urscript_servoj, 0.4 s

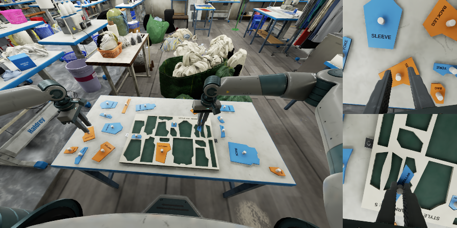R joints 90 33 -104 109 -95 76 -109, 557 -136 70, 0 0 -100, -10 100 0, 13. L joints 88 78 -102 110 85 -77 -44, 484 504 72, 0 0 -100, -97 -23 0, 32. Torso joints 704. Base. Head 4 49. Camera 132 7 627, 66 4 -75, 7 -100 0
servoj([1.5725, 0.5821, -1.8234, 1.9094, -1.6606, 1.3273, -1.9010]) # right
rq_move(230) # right
servoj([1.5393, 1.3698, -1.7785, 1.9284, 1.4789, -1.3457, -0.7686]) # left
rq_move(190) # left
set_torso([0.704])
set_base([0.000, 0.000, 0.0000])
set_head([0.0665, 0.8498])

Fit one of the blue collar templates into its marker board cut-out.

servoj([1.5344, 0.6218, -1.8575, 1.9457, -1.7153, 1.2919, -2.2044]) # right
rq_move(255) # right
servoj([1.5030, 1.3820, -1.7855, 1.8643, 1.4712, -1.3050, -0.9168]) # left
set_base([0.000, 0.000, -0.0001])
set_head([0.0652, 0.8498])
